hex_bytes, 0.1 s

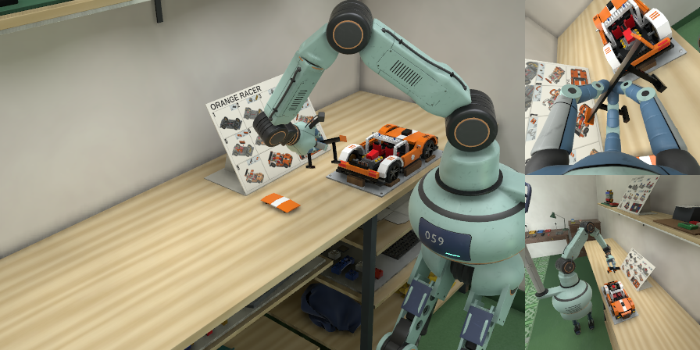R 133 773 1704, 57 50 65, 1 79 -62, 2, tips 0 -13 146, 5 4 146, -5 4 146. Base. Camera 928, -2 45 89, 100 5 0

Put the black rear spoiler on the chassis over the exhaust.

8AE7BC8B18A18478DAE10800800800800800800800800800800800800
